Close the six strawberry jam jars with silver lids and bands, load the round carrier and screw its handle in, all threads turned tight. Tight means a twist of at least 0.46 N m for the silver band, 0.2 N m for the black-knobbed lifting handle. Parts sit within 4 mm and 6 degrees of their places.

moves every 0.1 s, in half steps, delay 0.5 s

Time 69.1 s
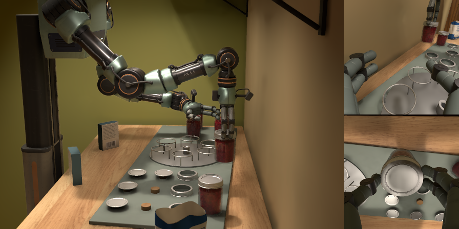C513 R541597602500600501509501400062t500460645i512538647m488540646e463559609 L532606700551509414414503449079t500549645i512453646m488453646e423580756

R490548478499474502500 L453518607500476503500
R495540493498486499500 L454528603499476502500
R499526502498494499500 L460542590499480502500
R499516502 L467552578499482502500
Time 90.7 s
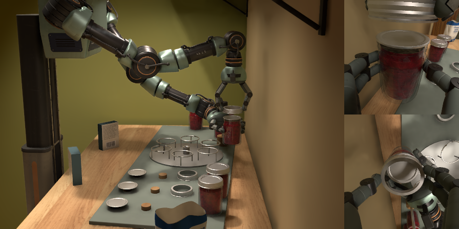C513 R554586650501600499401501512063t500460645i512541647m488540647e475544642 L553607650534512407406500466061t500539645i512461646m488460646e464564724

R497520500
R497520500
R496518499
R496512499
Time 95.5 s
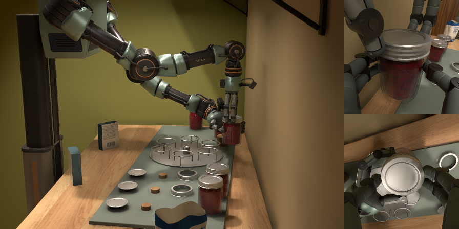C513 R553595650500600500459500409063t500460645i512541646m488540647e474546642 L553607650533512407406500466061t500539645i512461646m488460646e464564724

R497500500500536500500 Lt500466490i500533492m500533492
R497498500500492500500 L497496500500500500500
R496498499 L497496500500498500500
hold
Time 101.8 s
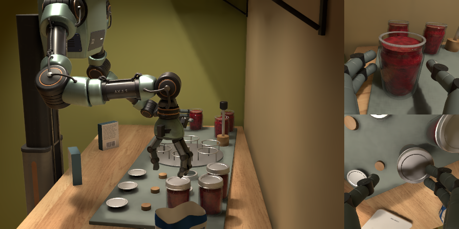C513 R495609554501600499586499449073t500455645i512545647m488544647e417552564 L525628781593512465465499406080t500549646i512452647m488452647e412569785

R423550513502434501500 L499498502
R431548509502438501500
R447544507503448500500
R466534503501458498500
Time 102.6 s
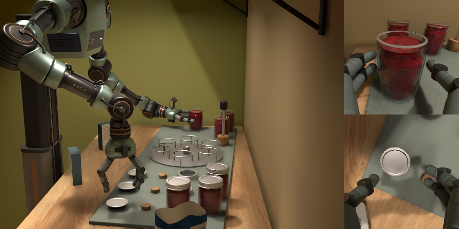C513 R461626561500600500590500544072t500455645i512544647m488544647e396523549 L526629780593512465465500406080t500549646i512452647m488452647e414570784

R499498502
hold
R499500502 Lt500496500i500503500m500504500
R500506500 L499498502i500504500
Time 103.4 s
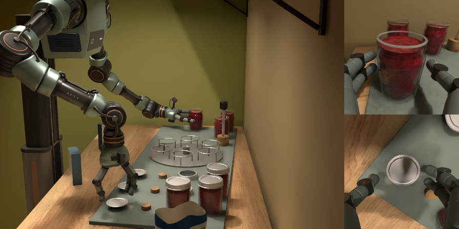C513 R457631561500600500580500560072t500455645i512544647m488544647e392528552 L526629780593512465465500406079t500548646i512453647m488452647e414570784

R499514502 Lt500496500i500505500m500505500
Lt500496500i500505500m500505500
Lt500501500i500505500m500500499
Lt500487498i500509499m500509499
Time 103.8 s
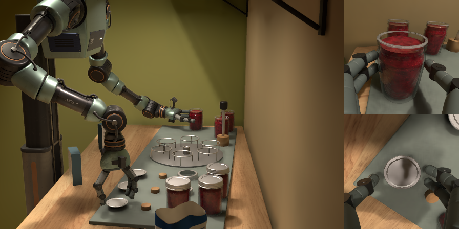C513 R458634561500600501580500560072t500455645i512544647m488544647e390534555 L526629781593512465465500406071t500545646i512457647m488457647e414570784

Lt500473494i500519496m500520496
Rt500505500i500496500m500496500 Lt500461488i500527493m500528494
Ri500495500m500495500 Lt500463489i500527493
R498498499t500505500i500495500 Lt500462488i500530492m500530493
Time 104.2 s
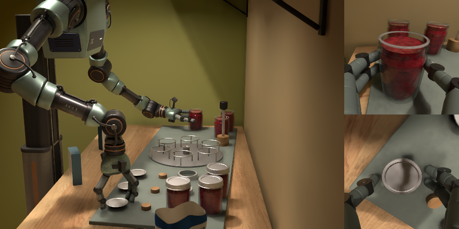C513 R458637561500600500580500560072t500455645i512544647m488544647e388540559 L526629781593512465465500406066t500543646i512461647m488460647e414570784

Rt500505500i500495500m500495500
Rt500505500i500495500m500495500
R497500500t500505500i500495500m500495500
Rt500501500i500499500m500499500
R497498500t500503500i500498500m500498500
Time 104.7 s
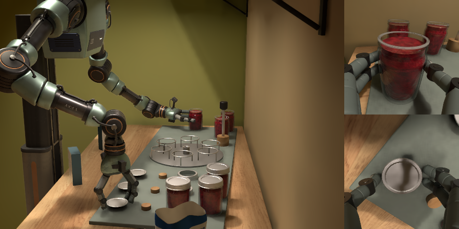C513 R458637561500600500580500560064t500459645i512540647m488540647e388540558 L526629781593512465465500406061t500540645i512462647m488461646e414570784

hold
Rt500504500i500497500
hold
hold
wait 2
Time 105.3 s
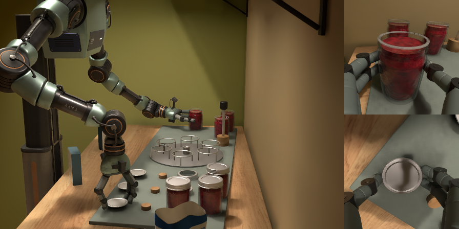C513 R458637561500600500580500560060t500461645i512538647m488538647e388539558 L526629781593512465465500406061t500540645i512462647m488461646e414570784

R500500500
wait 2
R499498502
hold
R499498502
R500488503500492500500 L500488500
R508474507500480500500 L500474494
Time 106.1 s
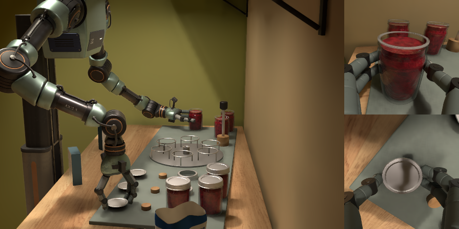C513 R458637561500600500580500560059t500462646i512538647m488538647e388540559 L526629781593512465465500406061t500540645i512462647m488461646e414570784

R529456522498464499500 L500454476500504500500
R551446536498454499500 L499444452500510500500
R567446547498450499500 L503452426498516499500
R576456552500452497500 L507468409500520497500
R581462556500454497500 L510480400500522497500
R581466556498456499500 L511488399500522500500
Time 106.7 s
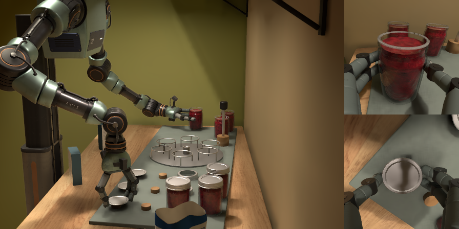C513 R460633562500600500574500568059t500462646i512538647m488538647e390537557 L526625780593513465465500406061t500540645i512462647m488461646e411568786

R578466557498458499500 L510492400500522500500
R577466558498458496500 L511492401500522500500
R577466561498458496500 L510494400500524500500
R577466564498458496500 L511494399500524500500
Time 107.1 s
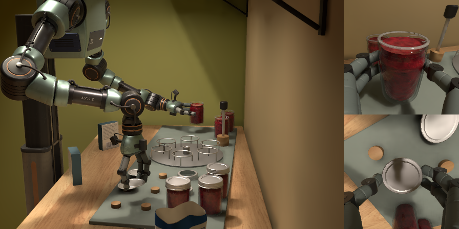C513 R473624571502600500548500587059t500462646i512538647m488538647e395548562 L527617765589512455455500411061t500540645i512462647m488461646e408568785

R577466564498458496500 L514496398500522500500
R577464564495456496500 L517496398500524500500
R576462565495456496500 L518494399500524500500
R575462570497456497500 L520492401500524500500
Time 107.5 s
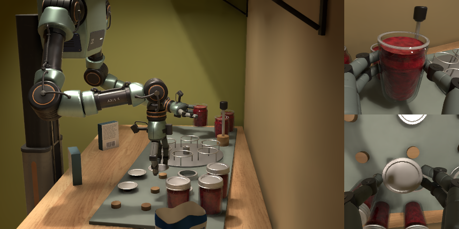C513 R493616585504600500514500599059t500462646i512538647m488538647e414570585 L530615740579512440440500420061t500540645i512462647m488461646e412575772

R572460573497456497500 L522490400500524500500
R568460572497456497500 L524490402500522500500
R565460572497456497500 L524488402500520500500
R564460573497454500500 L525486403500520500500
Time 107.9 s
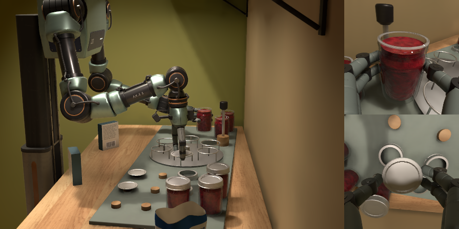C513 R508609597506600499486502599059t500462646i512538647m488538647e428574600 L533615720570512429429500430061t500540645i512462647m488461646e418578762

R563458578496452502500 L525486403500520500500
R561460579496452502500 L528486403500518500500
R559462582497450503500 L530484404500516500500
R554466581499450504500 L530484407503514500500
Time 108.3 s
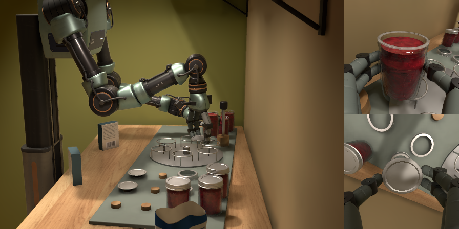C513 R526600614508600499450504587059t500462646i512538647m488538647e449570622 L539613695555511417417500445061t500540645i512462647m488461646e433579746

R548470576499450504500 L525484413503512500500
R540478566499452504500 L521484423500510500500
R528488550499458504500 L517488443500506500500
R517496536500464503500 L511488459500504500500
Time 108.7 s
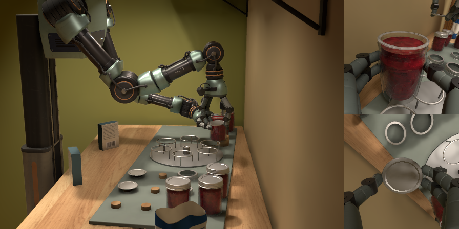C513 R541592631506600499423505563059t500462646i512538647m488538647e464559636 L545611673543511410410500457061t500540645i512462647m488461646e448575734

R507502519502472501500 L505490473
R501504508502482501500 L502492486
R496502502500492500500 L498496496503500500500
hold
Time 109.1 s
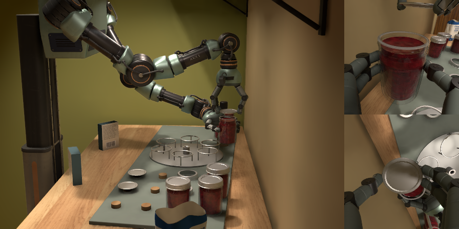C513 R551587647502600500405502531059t500462646i512538647m488538647e473547642 L551608655535511407406500465061t500540645i512462647m488461646e461567726

L496496502500500500500
R497498500
hold
hold
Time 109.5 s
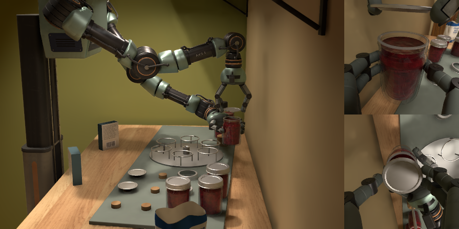C513 R553587651500600500401500513059t500462646i512538647m488538647e475544643 L553608650534511407406500466061t500540645i512462647m488461646e464564724

hold
R496496499
L494494500
hold
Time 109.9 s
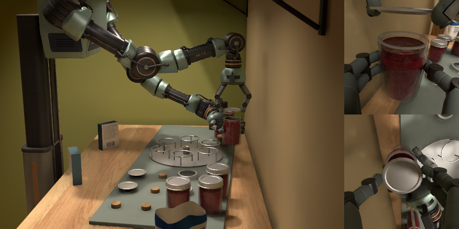C513 R553588651500600500401500513059t500462646i512538647m488538647e475545643 L553608650534512407406500466061t500540645i512462647m488461646e464564724

hold
hold
R496502499
R495508496
R497516495
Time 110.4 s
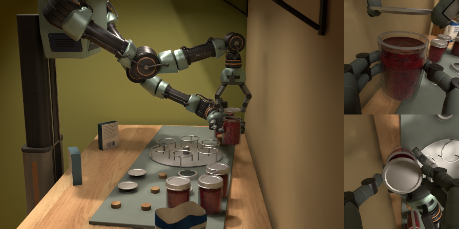C513 R553587651501600500401501513059t500462646i512538647m488538647e475545643 L552607650534512407406500466061t500540645i512462647m488461646e464564724

R495520496
R496522499
R496520499
R497514500
R497508500
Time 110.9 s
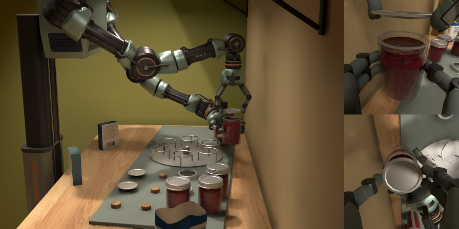C513 R553589650500600500401500513059t500462646i512538647m488538647e474545642 L552607650534512407406500466061t500540645i512462647m488461646e464564724

R497502500
hold
hold
R497498500500496500500t500503500i500498500
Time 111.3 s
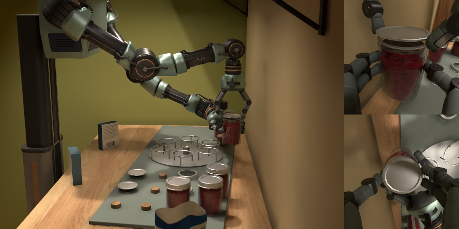C513 R553594650500600500401500513059t500462646i512538647m488538647e474546642 L552607650534512407406500466061t500540645i512462647m488461646e464564724

R497498500500494500500t500501500i500499500m500499500
R496498499500492500500t500499500i500501500m500501500
R496496499t500498500i500502500m500502500
R497486500500502500500t500496500i500504500m500504500
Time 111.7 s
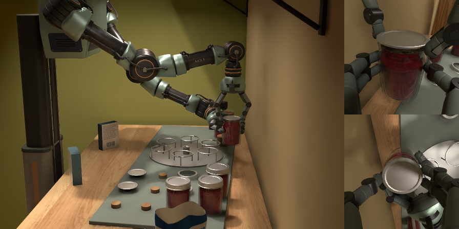C513 R553595650500600500401500513059t500462646i512538647m488538647e474547642 L552608650534512407406500466061t500540645i512462647m488461646e464564724

R496474499500512500500t500495500i500505500m500505500
R488474487500528500500t500492500i500507500m500507500
R476488469500542500500
R465516443500554500500
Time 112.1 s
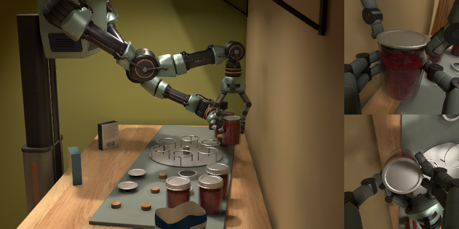C513 R553595650500600500400500508061t500461646i512539647m488539647e474547642 L552607650534512407406500466061t500540645i512462647m488461646e464564724

R453542423499562502500
R448562416499564502500
R451572419500562500500
R452582421500564500500
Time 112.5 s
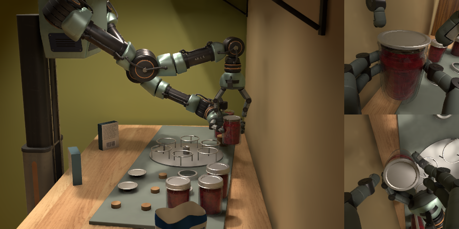C513 R551591647500600500404500527075t500453646i512545647m488545647e472548641 L553607650534512407406500466061t500540645i512462647m488461646e464564724

R456582428500562500500
R463580436500558500500
R468578446500554500500
R476566461500544500500
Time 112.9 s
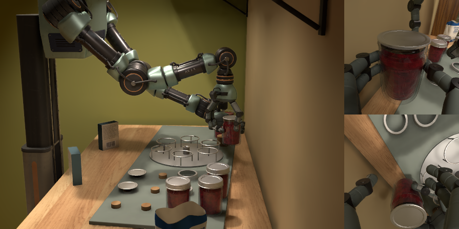C513 R541604629500600500427500568077t500452646i512547647m488546647e463561631 L552607650533512407406500466061t500540645i512462647m488461646e464564724

R482554474500534500500
R490538487498524499500
R496522499498514499500
R497508500500506500500
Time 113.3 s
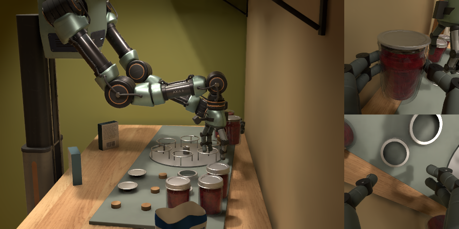C513 R533622615499600500463500593077t500452646i512547647m488546647e454568621 L552607650534512407406500466061t500540645i512462647m488461646e464564724

R499500502
hold
hold
hold
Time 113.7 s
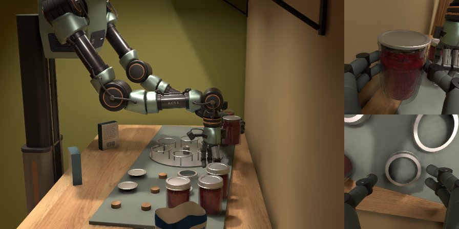C513 R531631611500600500482500598077t500452646i512547647m488546647e452569619 L552607650534512407406500466061t500540645i512462647m488461646e464564724

hold
R497498503
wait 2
R497496503
hold
Lt500463489
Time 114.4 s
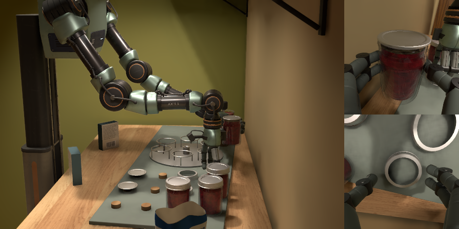C513 R531631611499600500483499598077t500452646i512547647m488546647e452568619 L552607650534512407406500466061t500540645i512462647m488461646e464564724

R497502500
R497510503498500499500
R497516503
R497520503
R497518500
R499512502
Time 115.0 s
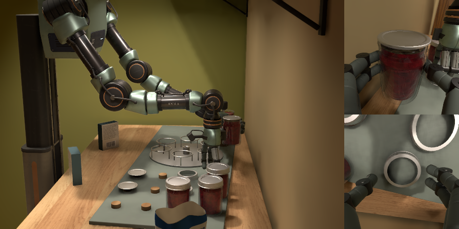C513 R531631611499600500483499598077t500452646i512547647m488546647e452569619 L552607650534512407406500466061t500540645i512462647m488461646e464564724

R499506502
hold
hold
hold
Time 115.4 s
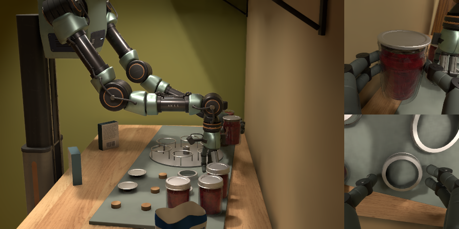C513 R531635611500600500483500598077t500452646i512547647m488546647e452569619 L552607650534512407406500466061t500540645i512462647m488461646e464564724

Rt500505500i500496500m500496500
R496498499
Ri500496500m500496500
Rt500504500i500496500m500496500
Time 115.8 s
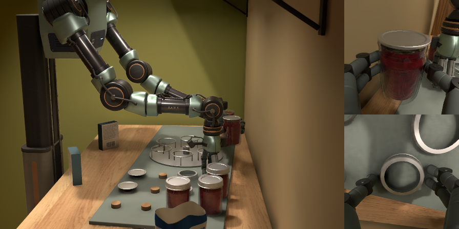C513 R532637611500600500483500598077t500452646i512547647m488546647e452568619 L552607650534512407406500466061t500540645i512462647m488461646e464564724

Rt500504500i500495500m500495500
Rt500499500
Rt500504499i500497499m500497499
Rt500516498i500490499m500490499
Rt500528494i500483497m500483497
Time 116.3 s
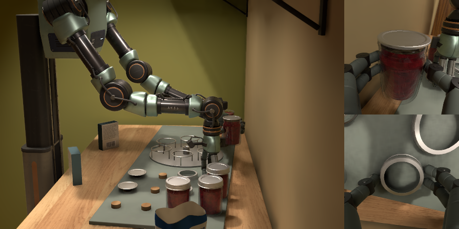C513 R531637611500600500483500598068t500457646i512542647m488542647e452568619 L552607650534512407406500466061t500540645i512462647m488461646e464564724

Rt500530493i500480496m500479496
Rt500530493i500477496m500476496
hold
hold
hold
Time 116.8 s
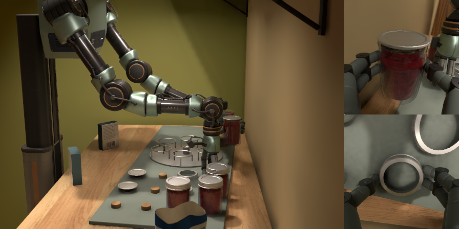C513 R531637611500600500483500598065t500458645i512540647m488541647e452568619 L552607650534512407406500466061t500540645i512462647m488461646e464564724

R497484503500496500500
R499464504500488500500
R506436508500478500500
R514412515501466498500
R522396524501458498500
R526396531500458500500
R531396535500456500500
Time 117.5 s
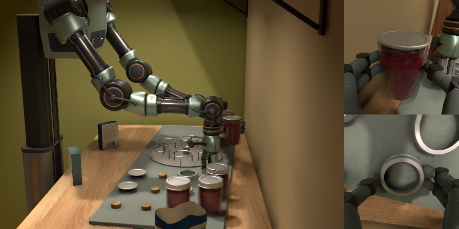C513 R531635611500600500480500598064t500460645i512540646m488541647e452569619 L552607650534512407406500466061t500540645i512462647m488461646e464564724

R533400542500452500500
R535406548498452499500
R537408561498450499500
R535420573500448500500
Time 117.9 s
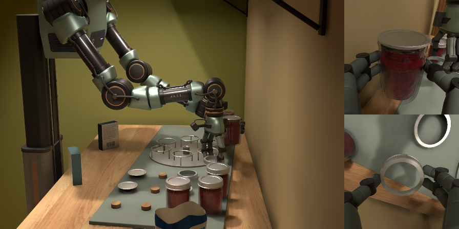C513 R535619614501600501459500591064t500460645i512540646m488541647e454567621 L552607650534512407406500466061t500540645i512462647m488461646e464564724

R534434580500446500500
R529454580499450502500
R524472579499454502500
R515494563500460500500
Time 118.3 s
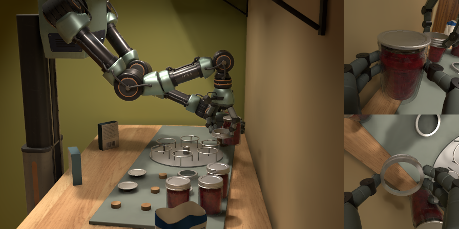C513 R543595625501600500427501568064t500460645i512540646m488541647e467557629 L553607650534512407406500466061t500540645i512462647m488461646e464564724

R509510542501466498500
R502516523501478498500
R499514507500488500500
R496510502500494500500
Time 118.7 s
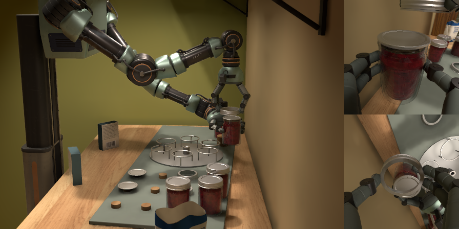C513 R551583642500600500406500535064t500460645i512540646m488541647e475546639 L552607650534512407406500466061t500540645i512462647m488461646e464564724

hold
R497498500
hold
R497498500
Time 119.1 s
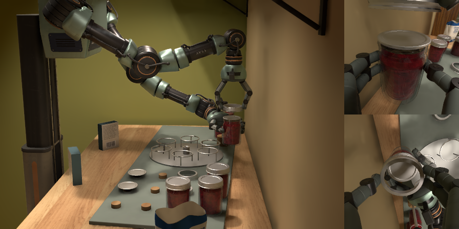C513 R553585650500600500401500515064t500460645i512540646m488541647e475544642 L552607650534512407406500466061t500540645i512462647m488461646e464564724

R496504499
R496510499
R494518498498500499500
R494520498
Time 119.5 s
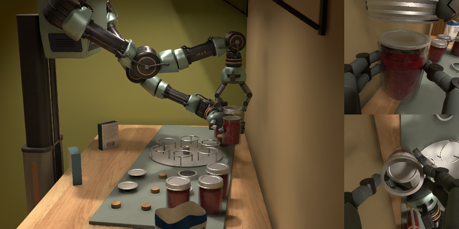C513 R554586650500600500401500512064t500460645i512540646m488541647e475544642 L552607650534512407406500466061t500540645i512462647m488461646e464564724

R494520500
R496518502
R497512500
R498506499
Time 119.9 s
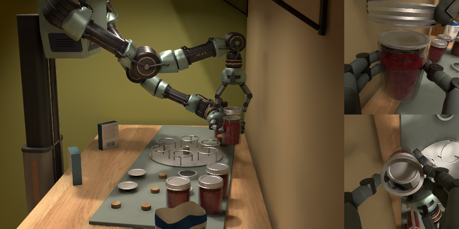C513 R553588650500600500401500512064t500460645i512540646m488541647e475545642 L552607650534512407406500466061t500540645i512462647m488461646e464564724

R497502500
hold
hold
R497498500500514500500
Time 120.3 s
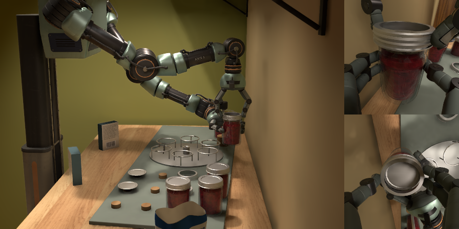C513 R553593650501600499401501512064t500460645i512540646m488541647e474546642 L552607650534512407406500466061t500540645i512462647m488461646e464564724

R496500499500538500500
R496500499501558498500
R497500500501570498500
R497500500500578500500
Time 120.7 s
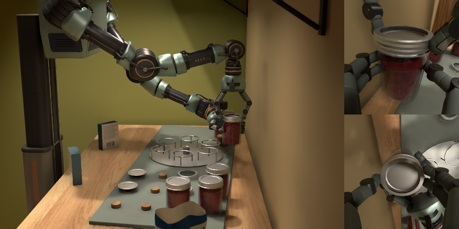C513 R553594650501600499401501512064t500460645i512540646m488541647e474546642 L553607650534512407406500466061t500540645i512462647m488461646e464564724

R496500502500578500500 Lt500464490i500531491
R496500502500580500500
R496500502500578500500
R496498502500578500500
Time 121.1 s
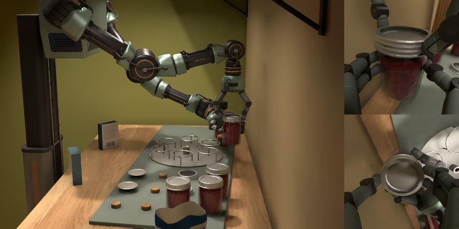C513 R553594649501600500410501543064t500460645i512540646m488541647e473547642 L552608650533512407406500466061t500540645i512462647m488461646e464564724

R496500502501578498500
R496500502500580497500
R496500502500578500500
R496500502500578500500
